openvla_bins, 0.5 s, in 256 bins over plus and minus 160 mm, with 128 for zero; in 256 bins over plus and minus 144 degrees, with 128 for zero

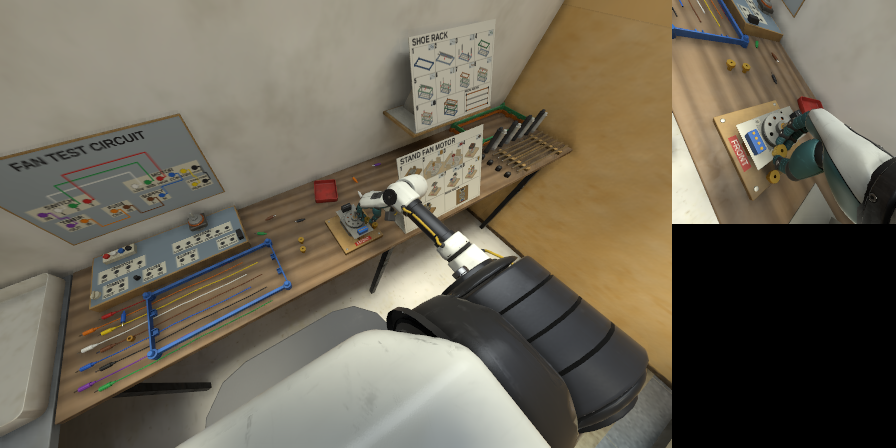R 115 -19 818, 1 57 82, -88 -39 28, 14, tips 15 33 124, 23 62 125, 6 62 125, -10 43 56, -22 42 51. Base. Head -29 55. Camera 1553, 0 -57 -82

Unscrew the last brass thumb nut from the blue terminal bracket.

128 128 128 128 137 141 54 129 118 130 129 133 129 128 134 129 128 128 128 128 128 128 128 128 128 128 128
